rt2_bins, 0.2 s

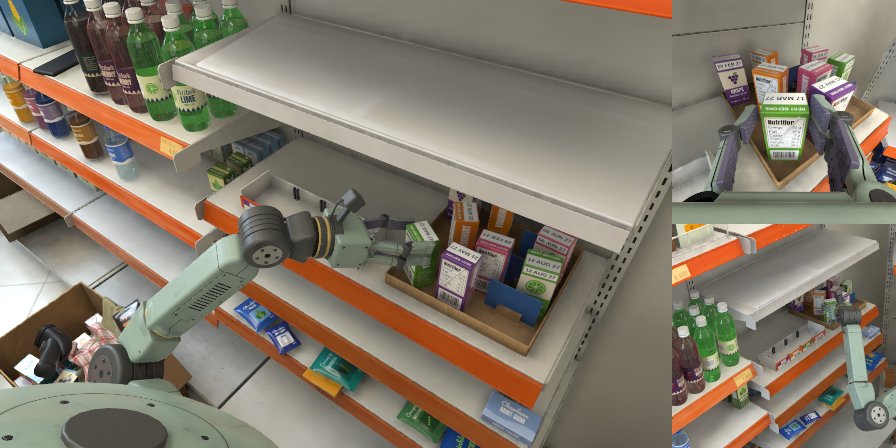R 661 -144 862, 46 -84 -30, -88 -48 0, 61. Base. Camera 70 -172 1417, 72 19 -67, 22 -97 -4

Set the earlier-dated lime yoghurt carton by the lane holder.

0 130 125 126 128 128 128 126 128 128 128
